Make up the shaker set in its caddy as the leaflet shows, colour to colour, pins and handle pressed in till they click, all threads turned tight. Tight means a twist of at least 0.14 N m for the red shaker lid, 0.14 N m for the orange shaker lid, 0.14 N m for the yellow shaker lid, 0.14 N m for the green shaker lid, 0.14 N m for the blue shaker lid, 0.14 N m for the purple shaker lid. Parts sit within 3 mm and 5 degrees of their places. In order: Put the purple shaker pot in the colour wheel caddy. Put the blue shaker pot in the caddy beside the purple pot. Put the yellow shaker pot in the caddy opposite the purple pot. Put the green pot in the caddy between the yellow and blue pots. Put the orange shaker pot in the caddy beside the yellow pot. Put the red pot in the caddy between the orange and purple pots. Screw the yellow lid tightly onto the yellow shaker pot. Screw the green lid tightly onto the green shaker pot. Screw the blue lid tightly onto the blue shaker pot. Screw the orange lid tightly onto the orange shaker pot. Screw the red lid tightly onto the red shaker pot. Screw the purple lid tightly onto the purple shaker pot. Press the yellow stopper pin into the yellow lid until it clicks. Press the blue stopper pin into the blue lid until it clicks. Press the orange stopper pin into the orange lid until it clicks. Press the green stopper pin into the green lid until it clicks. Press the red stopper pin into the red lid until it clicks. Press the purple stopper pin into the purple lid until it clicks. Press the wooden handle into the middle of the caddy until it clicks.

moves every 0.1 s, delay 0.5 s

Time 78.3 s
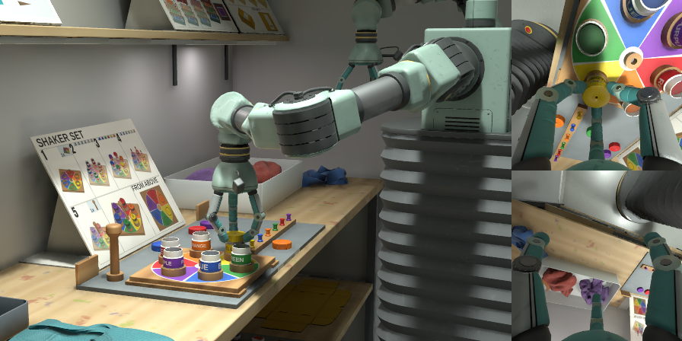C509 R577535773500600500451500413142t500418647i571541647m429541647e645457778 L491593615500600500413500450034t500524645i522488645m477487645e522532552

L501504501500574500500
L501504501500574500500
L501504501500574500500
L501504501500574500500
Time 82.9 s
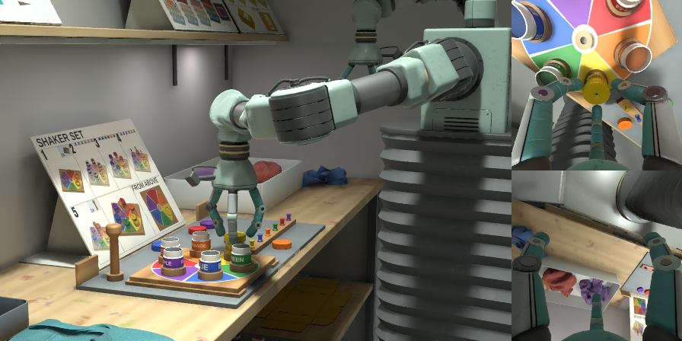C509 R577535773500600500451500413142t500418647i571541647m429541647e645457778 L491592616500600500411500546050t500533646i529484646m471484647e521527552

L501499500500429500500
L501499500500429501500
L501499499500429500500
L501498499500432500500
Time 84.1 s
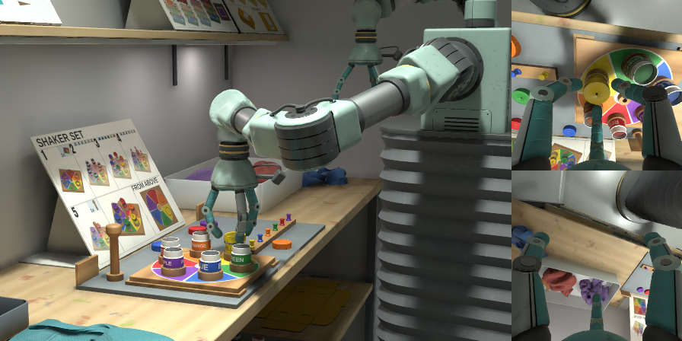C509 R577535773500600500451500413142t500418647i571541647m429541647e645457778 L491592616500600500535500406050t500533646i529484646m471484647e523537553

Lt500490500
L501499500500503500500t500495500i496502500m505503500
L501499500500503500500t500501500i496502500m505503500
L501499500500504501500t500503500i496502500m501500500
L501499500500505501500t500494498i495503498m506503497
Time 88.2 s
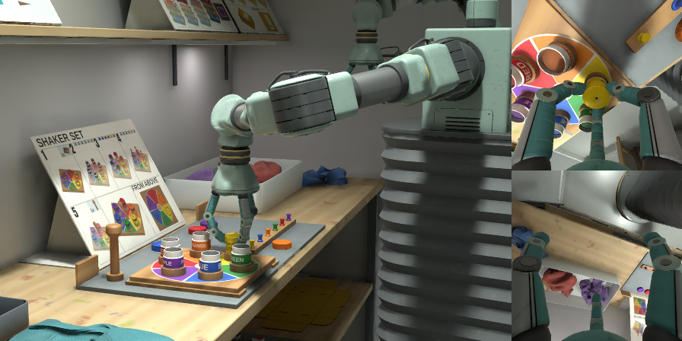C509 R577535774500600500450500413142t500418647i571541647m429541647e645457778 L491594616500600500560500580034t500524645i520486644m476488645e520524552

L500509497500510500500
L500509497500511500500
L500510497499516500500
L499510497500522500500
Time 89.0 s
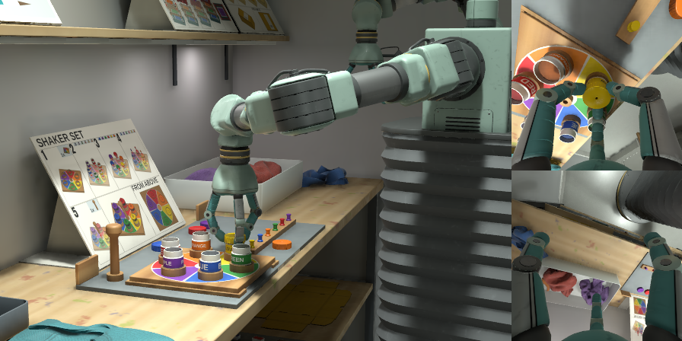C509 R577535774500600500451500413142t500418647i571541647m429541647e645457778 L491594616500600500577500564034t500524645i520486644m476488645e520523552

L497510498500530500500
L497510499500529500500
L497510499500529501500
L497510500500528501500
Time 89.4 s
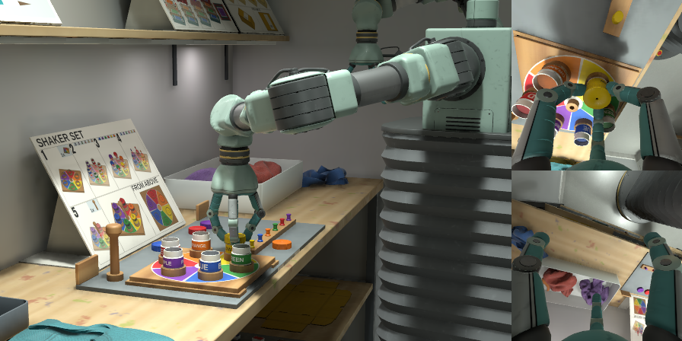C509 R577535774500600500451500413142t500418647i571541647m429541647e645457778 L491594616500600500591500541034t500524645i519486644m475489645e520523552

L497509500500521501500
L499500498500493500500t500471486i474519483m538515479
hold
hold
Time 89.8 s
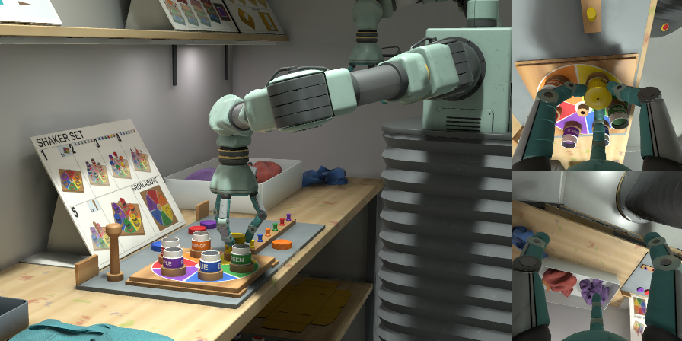C509 R578535774500600500451500413142t500418647i571541647m429541647e645457778 L491594616501600500600499508034t500525645i518486643m474491645e519522553

L499502499501497500500i471517481m535517479
hold
L500501499t500483494i482510491m521511491
L501500499500498501500t500498500i498501500m502501500
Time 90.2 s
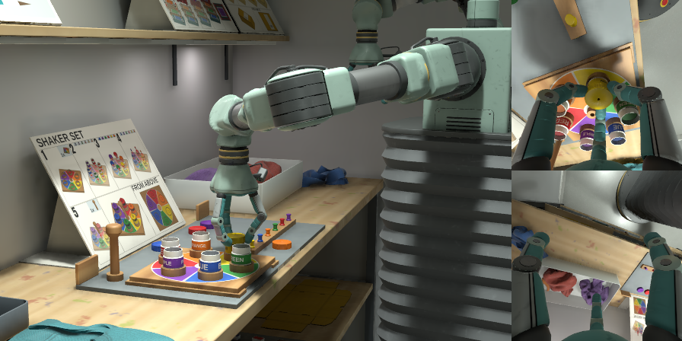C509 R577535774500600500451500413142t500418647i571541647m429541647e644457778 L491594616501600499599499487035t500526645i517486643m473492645e519522554

L502499499t500501500i501500500m499499500
L502499499500498500500t500502500i502499500m498499500
L502499499t500503499i502499499m498498499
L502498499t500505499i506497500m496497500
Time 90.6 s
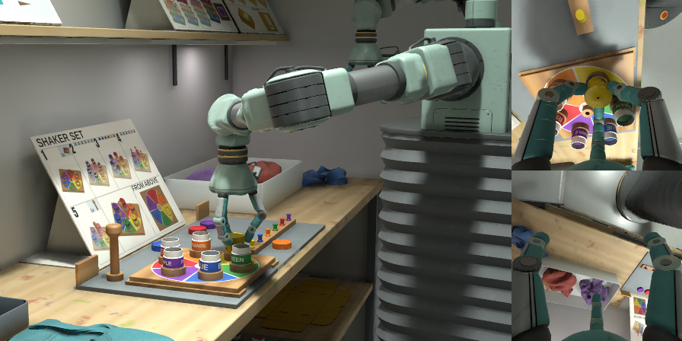C509 R577535773500600500451500413142t500418647i571541647m429541647e645457778 L491594616501600500600499498034t500526646i519488644m475490645e519522553

L502494500t500506500i508496501m496495500
L502488501500499501500t500504501m498496501
L501482504500494501500m499497501
L500479508500483500500i502499501m500498501
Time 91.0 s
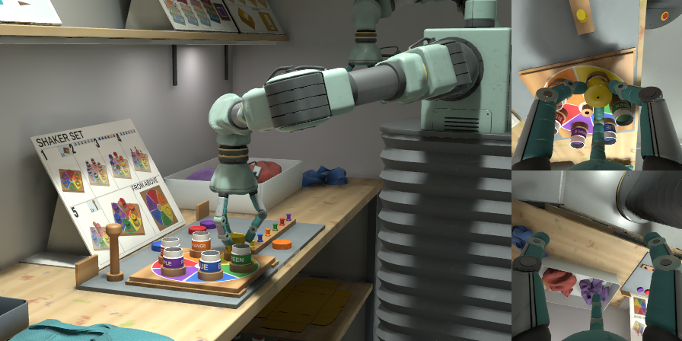C509 R577535773500600500450500413142t500418647i571541647m429541647e645457778 L491594616501600500600499500039t500529646i521487645m473489646e519522553

L500481516500469500500i501500501
L499485526500454500500
L499492535500443500500
L499499543500437500500
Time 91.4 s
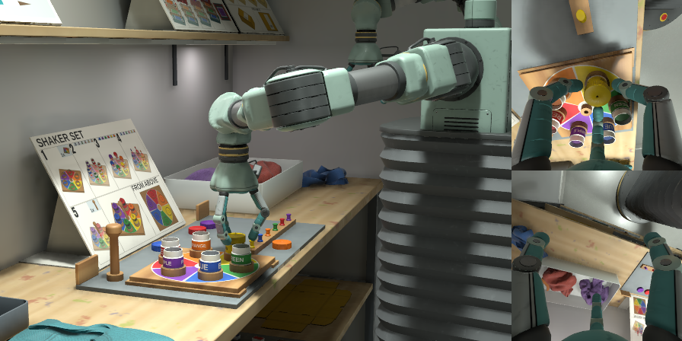C509 R577535773500600500451500413142t500418647i571541647m429541647e645457778 L491592616501600500600499500052t500535646i528483645m470485646e519521553

L499504547500435500500
L499508549500434500500
L499510548500434500500
L499512547500433501500
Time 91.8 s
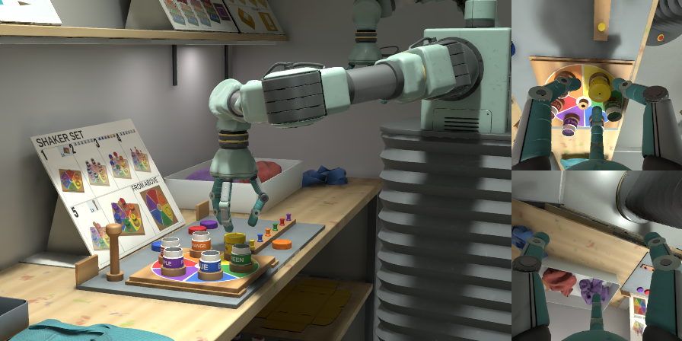C509 R577535773500600500451500413142t500418647i571541647m429541647e645457778 L491586620501600500595499530054t500535647i530482646m469483647e517521555

L499512545500433501500
L500512541500433501500
L500510535500434500500
L500509529500434501500e497518531
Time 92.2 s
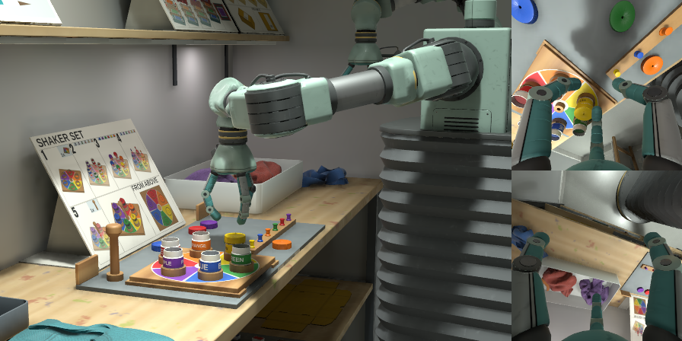C509 R577535773500600500451500413142t500418647i571541647m429541647e645457778 L490587636501600500549499587054t500535647i530483647m469483647e510527568

L500508522500435501500e497510525
L500507516500436501500e497504518
L500505511500444500500e498503513
L500503506501457500500e499501508
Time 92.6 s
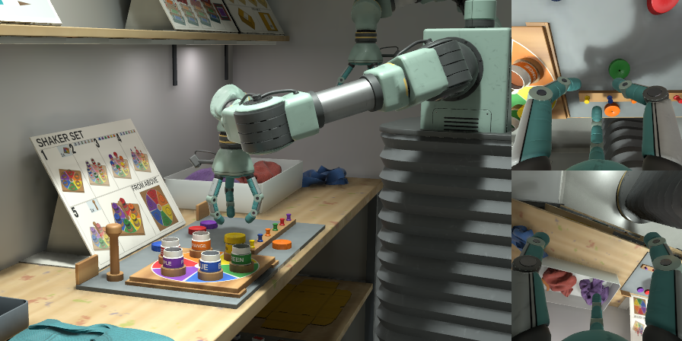C509 R577535773500600500451500413142t500418647i571541647m429541647e645457778 L489592652500600500472500596054t500535647i530483647m470483647e506536583

L501502503500472500500e499500505
hold
hold
hold
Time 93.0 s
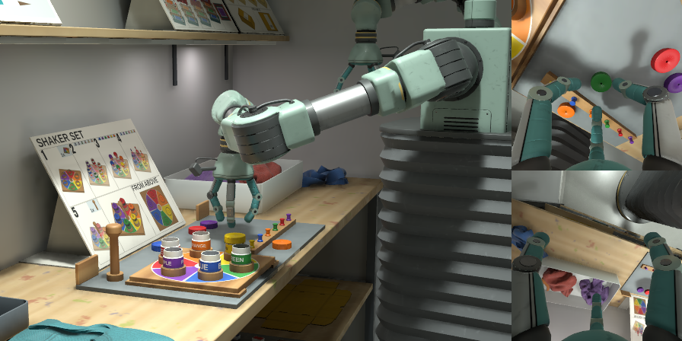C509 R577535774500600500451500413142t500418647i571541647m429541647e645457778 L489595660499600500413500549054t500535647i530483647m470483647e505540592

hold
L500505499
L500513499
L500520499
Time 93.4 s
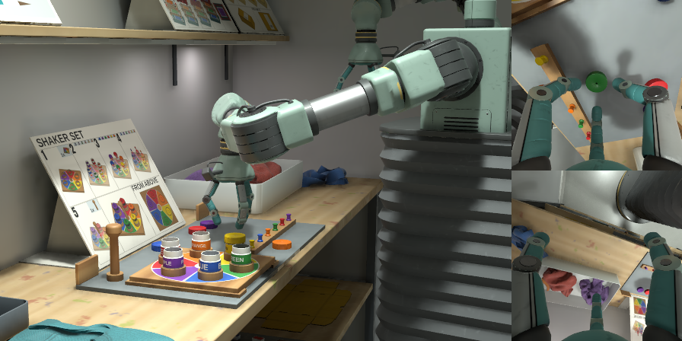C509 R577535773500600500451500413142t500418647i571541647m429541647e645457778 L489596662500600500400500510054t500535647i530483647m470483647e505540593

L501521499
L501518499501499500500
L501512500
hold
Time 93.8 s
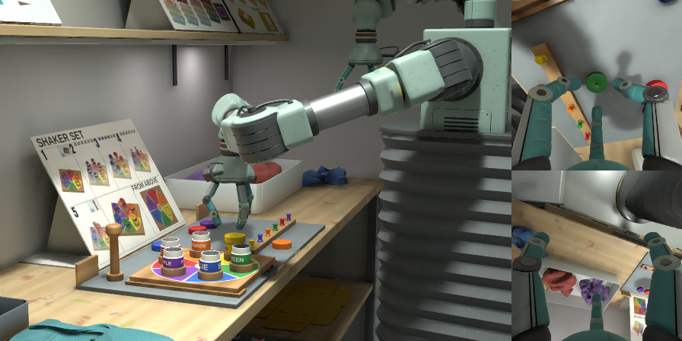C509 R577535773500600500450500413142t500418647i571541647m429541647e645457778 L489597662500600500400500509054t500535647i530483647m470483647e505540593

hold
hold
L501499499t500496500i496502500m504502500
Lt500488500i490506500m511506500
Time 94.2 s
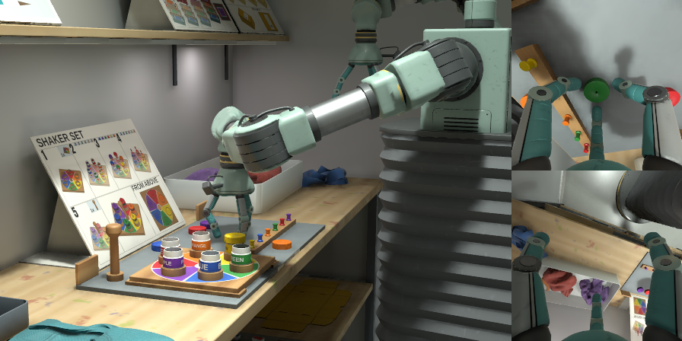C509 R577535774500600500451500413142t500418647i571541647m429541647e645457778 L489604662500600500400500509054t500535647i530483647m470483647e506544594

Lt500488500i490506500
Lt500496499i495503499m505503499
Lt500493497i490506496m510506496
Lt500488494i484509492m516509492
L501498499t500487495i484509492m517509492
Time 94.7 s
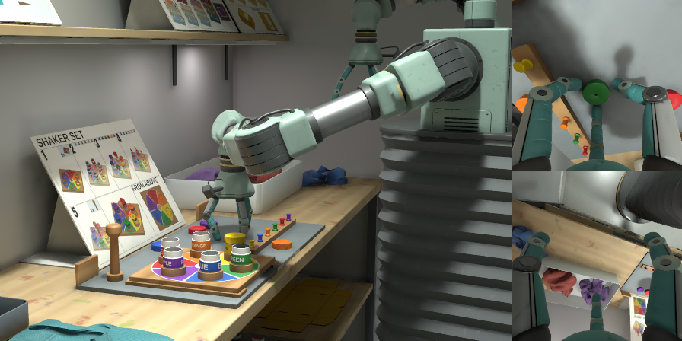C509 R577535773500600500451500413142t500418647i571541647m429541647e645457778 L489605662500600501400500509050t500533647i528484647m471484647e507545594

L501491496500499500500
L501483491500495500500
L502473474500484500500i485508493
L504467457500470500500
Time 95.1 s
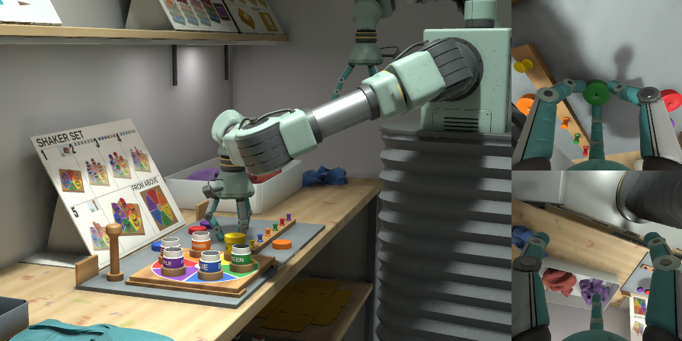C509 R577535773500600500451500413142t500418647i571541647m429541647e645457778 L489605662500600501400500509037t500526646i523487647m477487647e507545594

L506465440500455500500
L507467431500444500500
L508470426500438500500
L507473425500436499500
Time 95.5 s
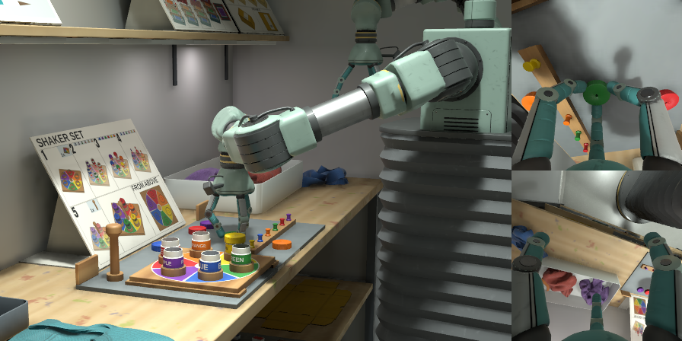C509 R577535774500600500451500413142t500418647i571541647m429541647e645457778 L489602661500600500400500506036t500526646i522488646m477487646e506544593

L508476425500436499500
L507480425499436499500
L507486428499435499500
L507494434499436499500
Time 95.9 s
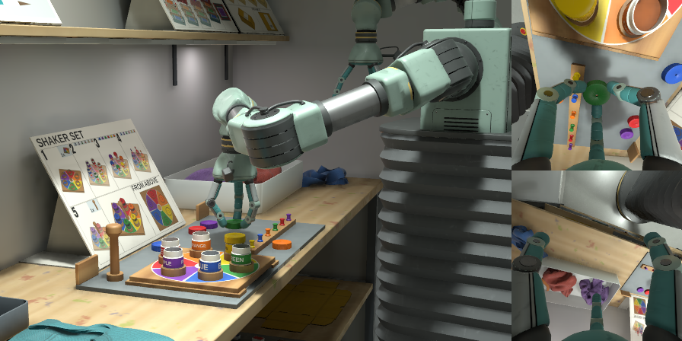C509 R577535773500600500451500413142t500418647i571541647m429541647e645457778 L491591641499600500411499454036t500526646i522487646m477487646e510540576

L506504448500437500500
L504512464500441500500
L502514480500453500500
L501511491499467500500
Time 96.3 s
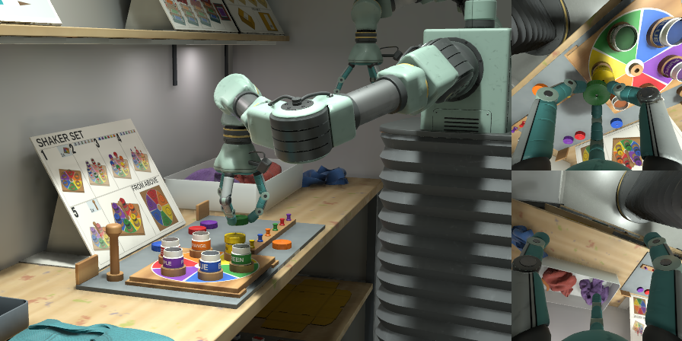C509 R577535773500600500451500413142t500418647i571541647m429541647e645457778 L493584615499600500467500405036t500526646i522487646m477487646e521534554

L502506497499482500500
hold
L502500500
hold
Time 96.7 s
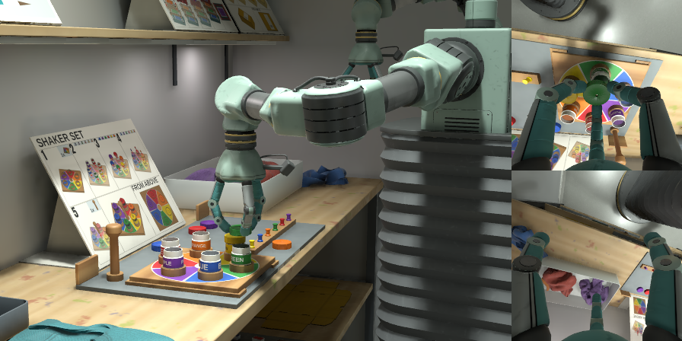C509 R577535773500600500450500413142t500418647i571541647m429541647e645457778 L495585598500600500539500408036t500526646i522487646m477487646e533526540

Li485507493m516510492
hold
hold
hold
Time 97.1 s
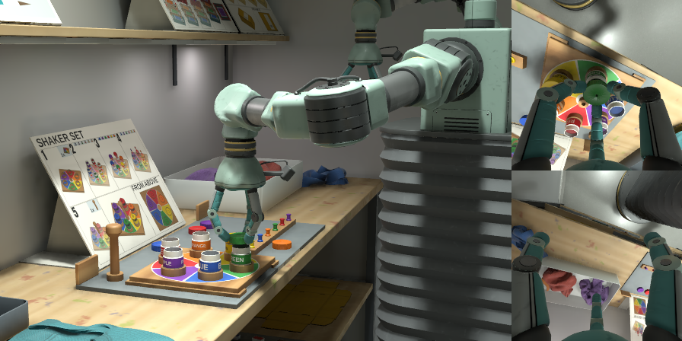C509 R577535773500600500451500413142t500418647i571541647m429541647e645457778 L495588597500600499559499419036t500526646i522487646m477487646e534526539

hold
L502500500501499500500
L502502500
L503504500
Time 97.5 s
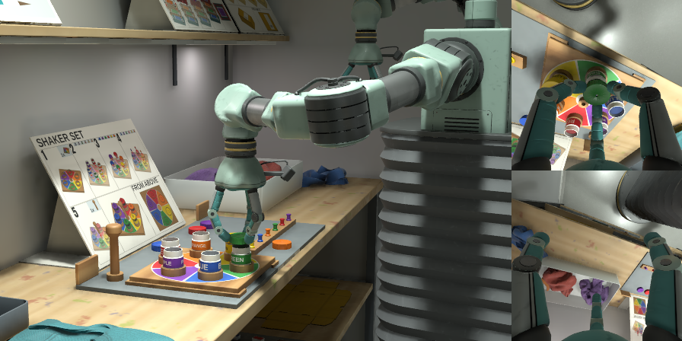C509 R577535773500600500451500413142t500418647i571541647m429541647e645457778 L495588597500600499558499419036t500526646i522487646m477488646e534526539

L503505500
L503505500
L502504500
L501504500
L501504500
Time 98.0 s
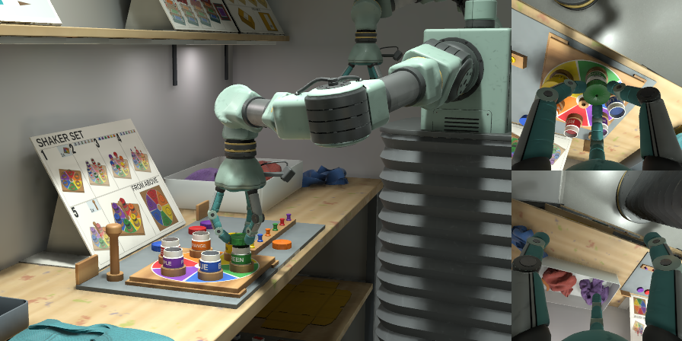C509 R577535773500600500451500413142t500418647i571541647m429541647e645457778 L495589597500600500559500419036t500526646i522487646m477488646e534526539

L501504500
L501504499
L501505499
L501499500
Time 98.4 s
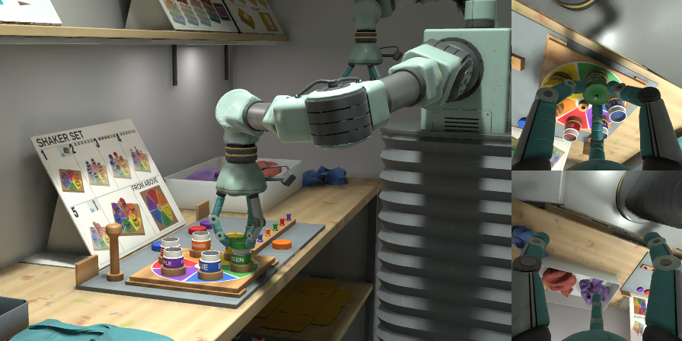C509 R577535773500600500451500413142t500418647i571541647m429541647e645457778 L495591597500600500559500419036t500526646i522487646m477488646e535526539

L501498500
hold
hold
hold
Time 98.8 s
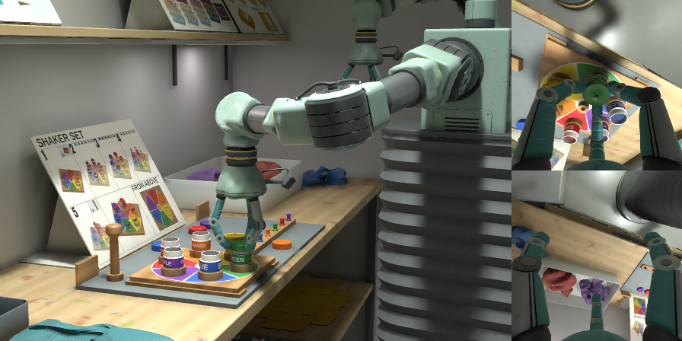C509 R577535773500600500451500413142t500418647i571541647m429541647e645457778 L495592597500600500559500419036t500526646i522487646m477488646e535527539

hold
L502503499500512501500
L502506499500526501500t500482492i478512489m524513487
L502507499500545500500t500477489i473515485m529516483
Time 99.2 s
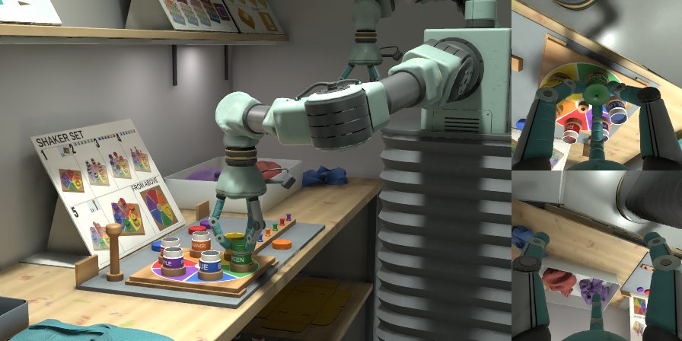C509 R577535773500600500451500413142t500418647i571541647m429541647e645457778 L495592597501600500559500419036t500526646i522487645m477488646e534527539

L502506499500558499500i473516484m530516482
L501505499500568499500t500477489i472516484m531516481
L501505499500571499500m531517481
L500505499500572499500i471516483
L500505499500572499500
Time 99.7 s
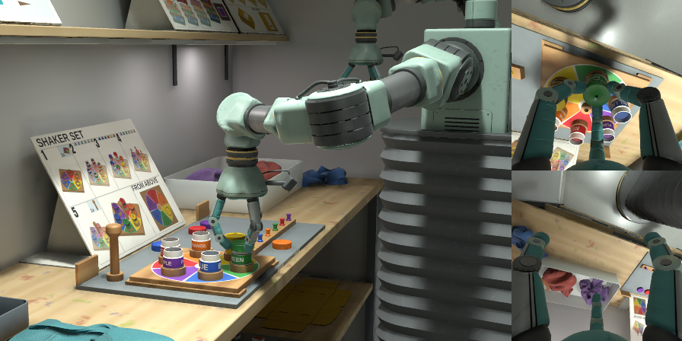C509 R577535773500600500451500413142t500418647i571541647m429541647e645457778 L495592597499600500545500410035t500525646i522487645m477488646e535527539

L500505499500572500500
L500505499500572500500
L500505500500572500500
L500505500500572499500
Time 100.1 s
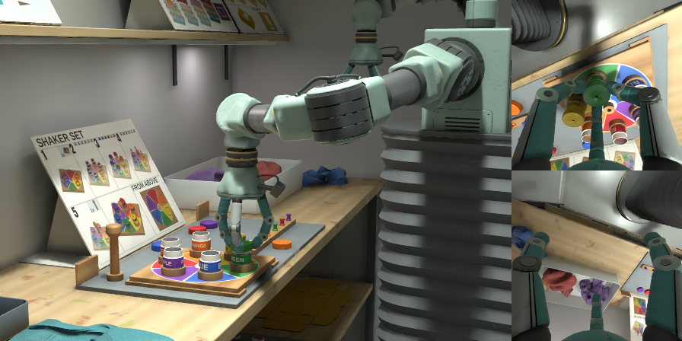C509 R577535773500600500450500413142t500418647i571541647m429541647e645457778 L495592597500600500470500405035t500525645i522488645m477487645e534525539

L500505500500572500500
L500505500500572500500
L501505500500572500500
L501505501500572500500
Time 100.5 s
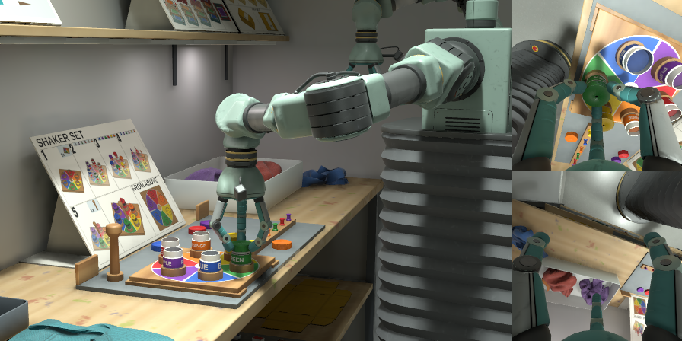C509 R577535773500600500451500413142t500418647i571541647m429541647e645457778 L495592597500600500409500459035t500525645i522487645m477487645e534524539

L501505501500572500500
L501505501500573500500
L501505501500573500500
L502505501500572500500t500477488m532517480
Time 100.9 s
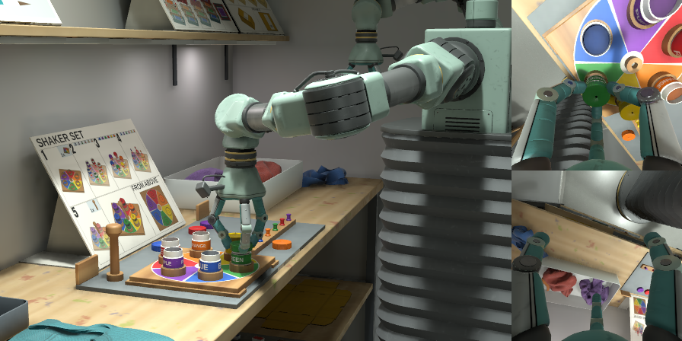C509 R577535773500600500451500413142t500418647i571541647m429541647e645457778 L495593597500600500409500541035t500524645i522487645m477487645e533523539

L502505501500572500500
L502505501500572500500i471517482
L502505500500573500500t500476488i470518481m532519479
L502505500500572500500
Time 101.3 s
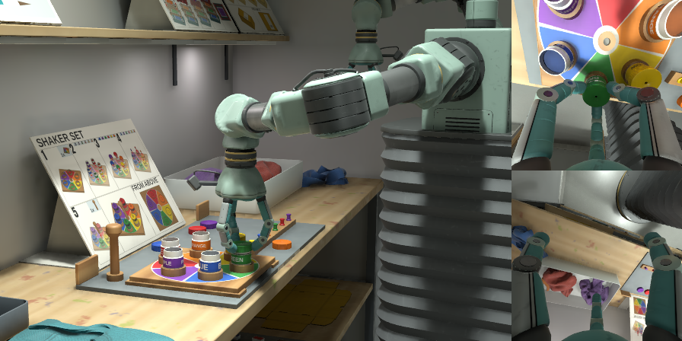C509 R577535773500600500451500413142t500418647i571541647m429541647e645457778 L495593597500600500470500596035t500524645i522487645m477487645e533523539

L502505500500572500500i469518481m533519479
L502505500500570499500
L502505500500561499500
L502505500500548499500i470518481
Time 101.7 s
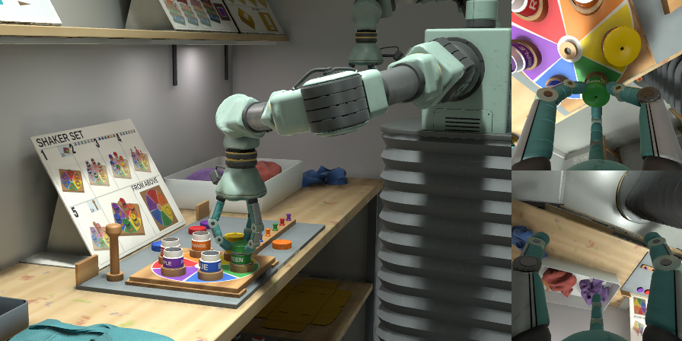C509 R577535773500600500451500413142t500418647i571541647m429541647e645457778 L495593598500600500552500586035t500524645i522487645m477487645e533522539

L502505500500529500500
hold
hold
hold
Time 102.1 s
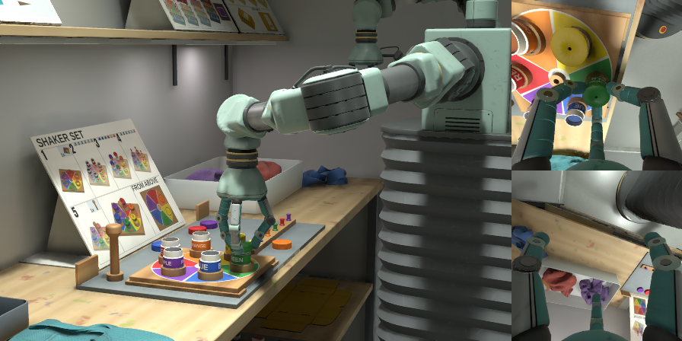C509 R577535773500600500451500413142t500418647i571541647m429541647e645457778 L495593597500600500598501520034t500524645i521487645m477487645e533521539

L501502500t500482492i477514488m527514486
L501500499t500494498i491505497m510505497
L501499499501499499500t500501500i501500500m499500500
L501500499501498499500t500502500i501499500m499499500
